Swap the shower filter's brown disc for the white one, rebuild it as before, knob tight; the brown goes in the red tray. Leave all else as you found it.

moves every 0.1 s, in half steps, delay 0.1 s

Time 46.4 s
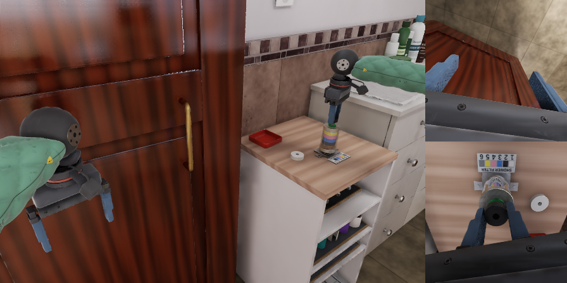C528 R610613504500600500434500425031e716575436 L433606360500600500424500435110e425568235

R501494497
R499482498
R500470500
R502462506500500500500
R506464515
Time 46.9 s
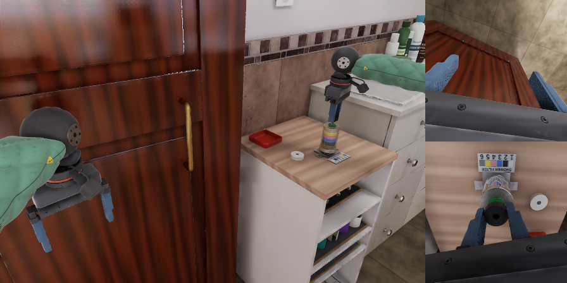C528 R610610504500600500434500425031e716574436 L433606360500600500424500435110e425568235

R510480526500510500500
R513502538500520500500
R518528557500530500500e475496512
R525546574500534500500e468498517
R527556580500536500500
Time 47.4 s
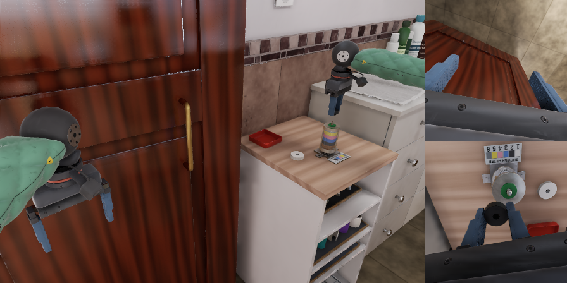C528 R614610515500600500423500436031e712573438 L433606360500600500424500435110e425568235

R523560568502534499500
R517572547502522499500
R510584526
R504594511e487524510
R503590501e487518510
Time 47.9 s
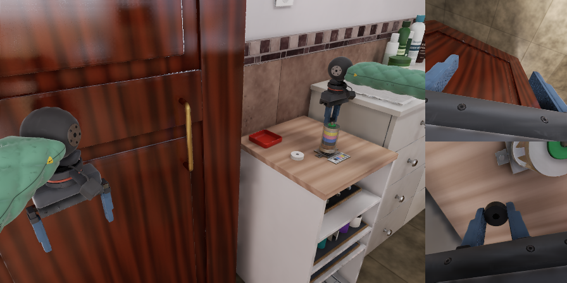C528 R618630529500600500412500452031e709578440 L433606360500600500424500435110e425568235

R500572496
R500546496
R499526496
R499516498
R499504498
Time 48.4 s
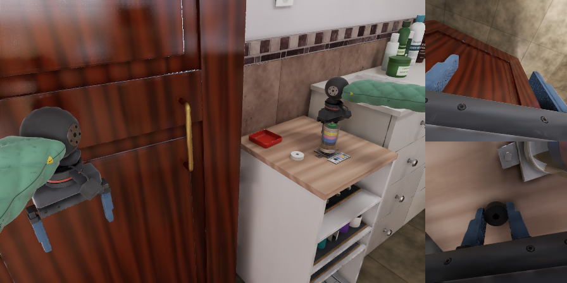C528 R618644529500600500412500452031e710581441 L433606360500600500424500435110e425568235

hold
hold
R501498497500502500540
R501498497500502500540
R499498498500500500540
R499496496500498500520
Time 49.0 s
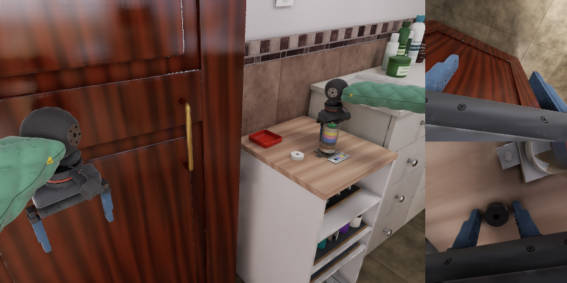C528 R618646529500600500412500452070e709581441 L433606360500600500424500435110e425568235

R499494496
hold
R501488497
R501474497
R499448498
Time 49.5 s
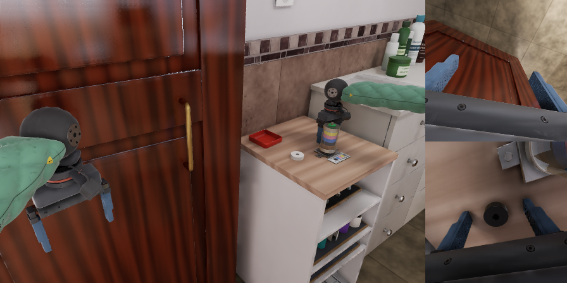C528 R618645529500600499412500452079e710581441 L433606360500600500424500435110e425568235

R499420498
R499400496
R499392492e482466503
R494400481500504500500
R489418461500508500500
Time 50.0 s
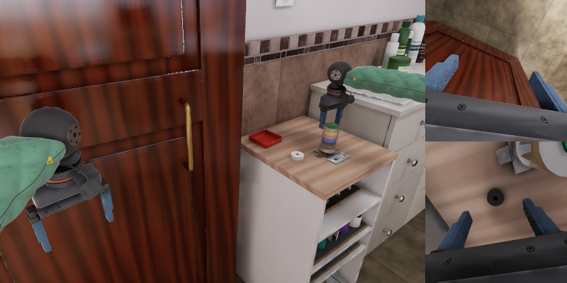C528 R618623528500600500412500452079e709575440 L433606360500600500424500435110e425568235

R481438436500512500500
R474448413500516500500
R471458410500518500500
R475474420499518498500e503490497
R480500439499514498500
